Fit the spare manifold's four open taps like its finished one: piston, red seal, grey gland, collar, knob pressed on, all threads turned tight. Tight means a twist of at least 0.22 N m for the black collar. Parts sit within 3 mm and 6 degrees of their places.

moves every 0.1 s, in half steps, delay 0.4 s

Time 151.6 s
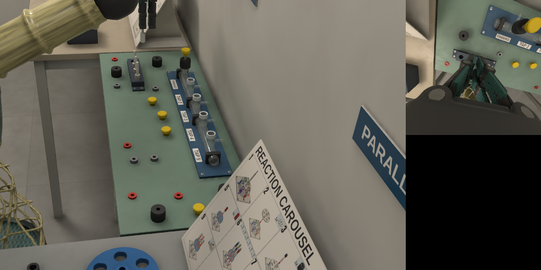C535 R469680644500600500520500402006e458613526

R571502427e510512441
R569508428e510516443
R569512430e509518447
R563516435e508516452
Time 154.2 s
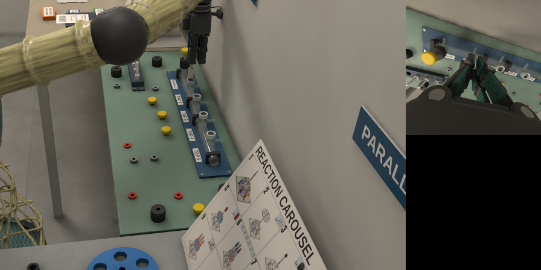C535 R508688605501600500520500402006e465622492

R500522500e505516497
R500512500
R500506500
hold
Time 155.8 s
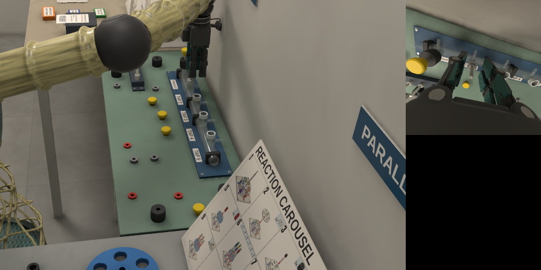C535 R508696605500600500520500402036e467626492

R440462553e489472536
R429478563e489476545
R424496568e492484550
R424508568e493490552
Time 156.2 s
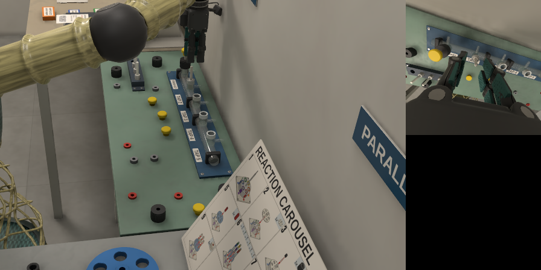C535 R504684608501600500520500402036e465621493

R422514567e493492552
R422520567e492496556
R424524566e494500558
R425528564e494504558
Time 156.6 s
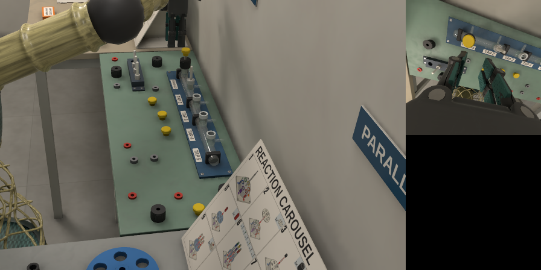C535 R488681622501600500520499402036e462615503

R427532564e492504560
R427536564e491506564
R429538563e491510564
R429542561e488514565
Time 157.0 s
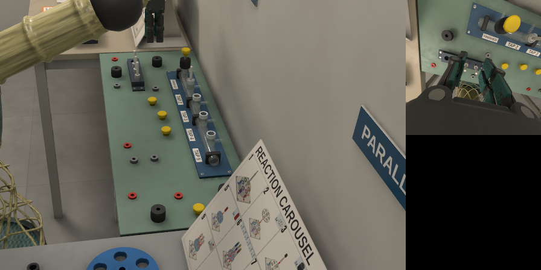C535 R472686636501600499520499402036e461614515

R432548559e486516565
R432552558e486518567
R440556553e489522561
R450560543e491526555
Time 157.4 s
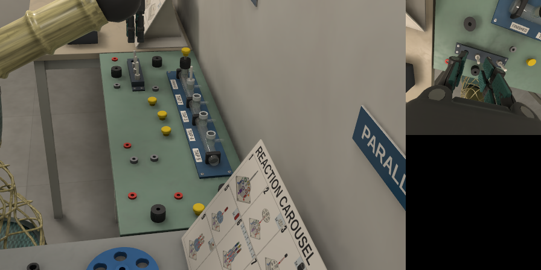C535 R455694650501600499520499402036e458615530

R466556531e494526540
R482542516
R493524504
R498512500
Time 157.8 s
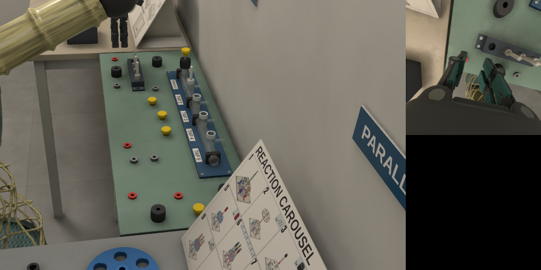C535 R441706662501600499520499402036e455619545

R500506500
hold
hold
hold
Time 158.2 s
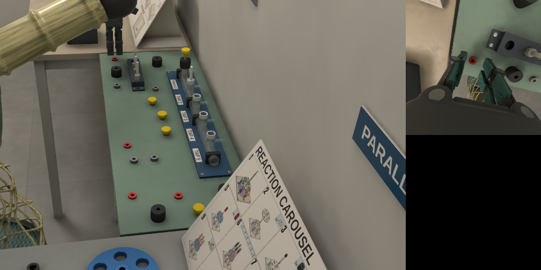C535 R438714666500600500520499402036e454623551

R500510500
R500524502
R500530502e507522506
R500530502e507522504
R500522500e503512503
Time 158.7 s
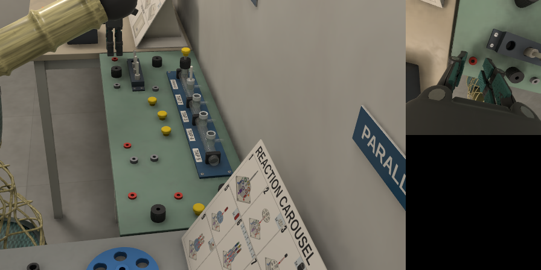C535 R438714666500600500520500402036e454624551

R498510500e500502502
R498504500
hold
hold
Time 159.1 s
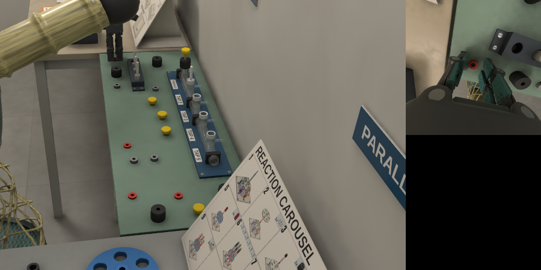C535 R438720666500600500520500402036e455627552

R500502500500500500475
hold
hold
hold
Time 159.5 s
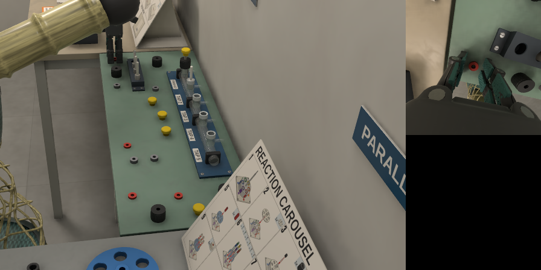C535 R438722666501600500520500402036e455628552

hold
hold
hold
hold
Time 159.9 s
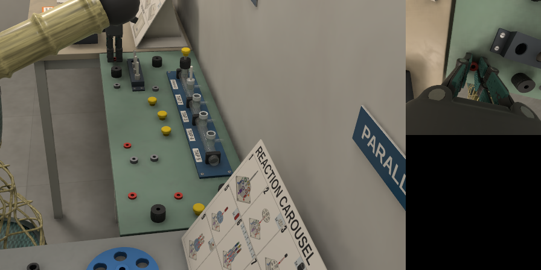C535 R438722666500600500520500402016e455628552

R500488498
R503472497
R513448489e501478478
R524432477e505472464
R541428461e509470447
R554432449e511472437
R561440443e515478432
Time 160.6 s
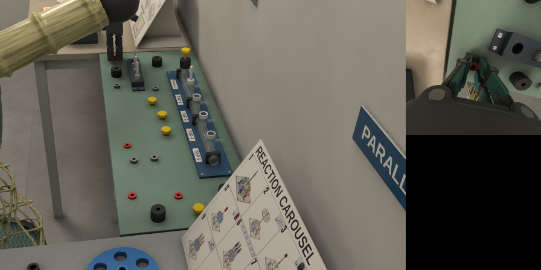C535 R438719666501600500520500402016e455626551

R565450438e515480432
R567456436e513484431
R570460435e511488431
R571464435e510492433
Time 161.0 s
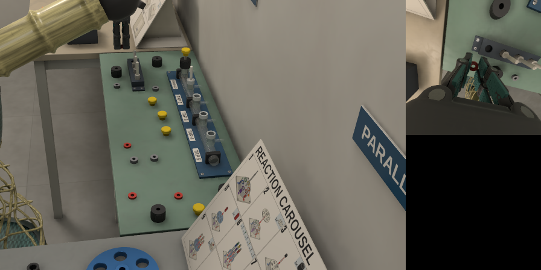C535 R446704658501600500520500402016e457620540

R572468433e510494434
R572472433e507496436
R572474431e507500438
R574478432e507502440
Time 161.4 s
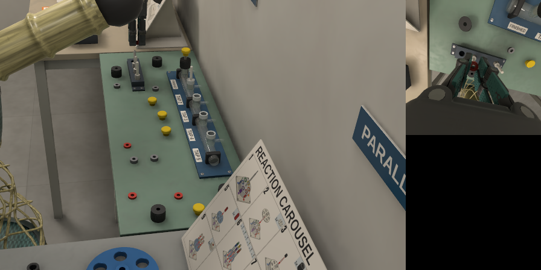C535 R461694644500600500520500402016e460616525

R574482432e506504442
R574486432e504506443
R572490431e503508447
R570498435e504512451
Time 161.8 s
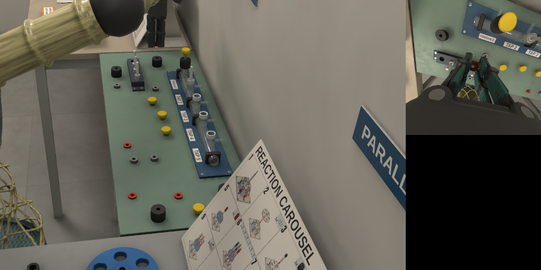C535 R477687629500600500520500402016e462616510

R561504443e506514460
R543512461
R522518479
R508514494
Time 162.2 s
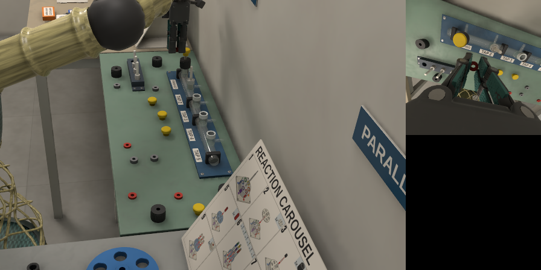C535 R494684614500600500520500402016e463617497

R500508500
R498506501
hold
hold
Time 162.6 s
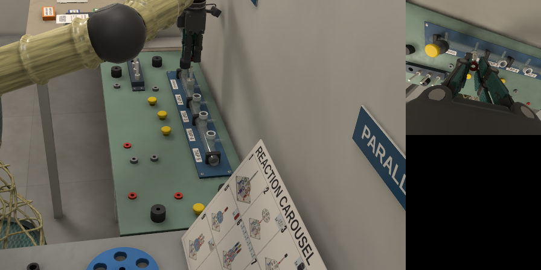C535 R503686605500600500520500402016e464620491

hold
R500500500
hold
R500506500
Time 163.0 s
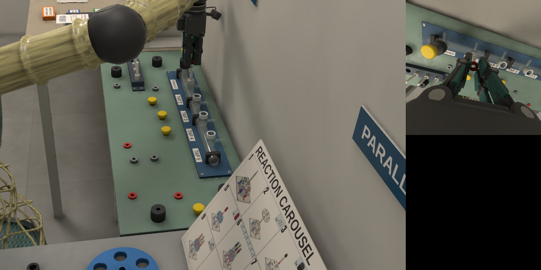C535 R504688604501600500520500402016e464620491

R500510500
R502512500
R502512500
R500510500
R498508500
hold
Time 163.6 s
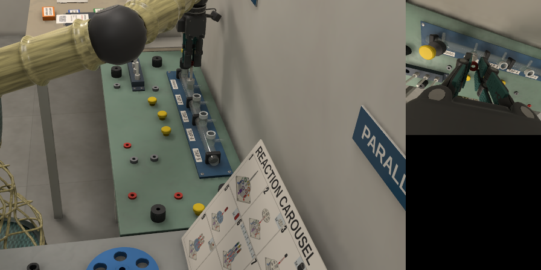C535 R504690604501600500520500402016e464621491

hold
hold
R500510500e504512499
R500522500
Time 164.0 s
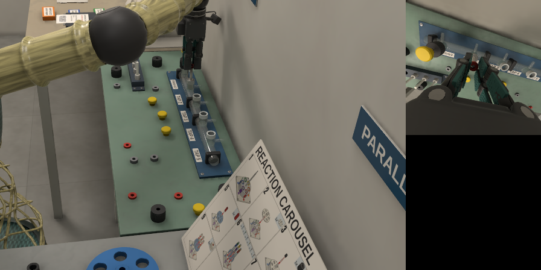C535 R504692604501600500520500402016e465621491

R500532500
R500534502
R500532502
R500526500e507516498
R498516500
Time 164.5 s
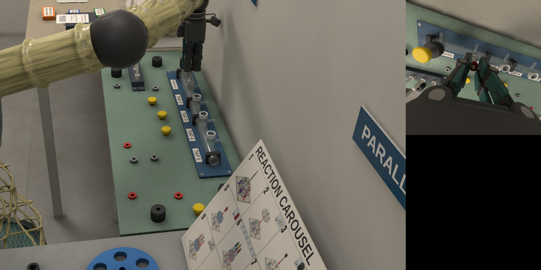C535 R504694604501600500520500402016e465623491

R498508500
hold
R500500502
hold
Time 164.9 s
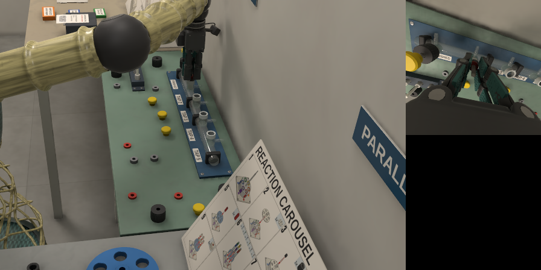C535 R504701604501600500520500402016e467626491

R500500500
R500500500500500500519
hold
hold
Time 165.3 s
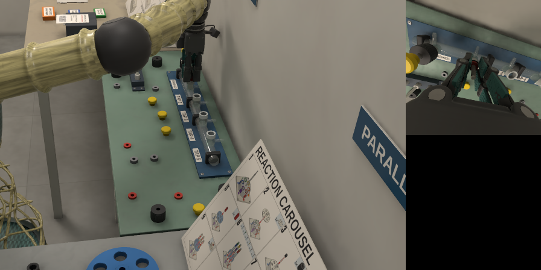C535 R504702604501600500520500402016e467627491

hold
R498498500
R498486500
R500472500
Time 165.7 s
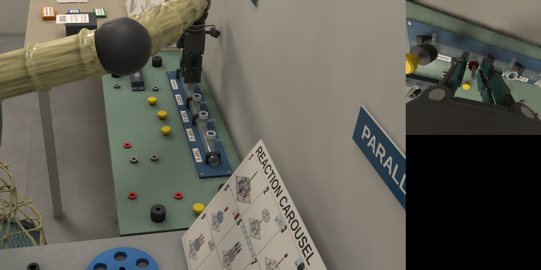C535 R504702604501600500520500402036e467627491

R500448500e492480500
R498430501500502500500e490474500
R490432506500506500500e487468503
R479448511500508500500e488470507
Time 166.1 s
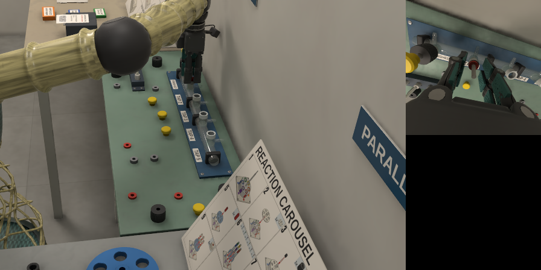C535 R504701604501600500520500402036e467626491

R459478523500508500500e491480512
R439506532500508500500e496488517
R429536536500508500500e501496523
R429554536500506500500e504504528
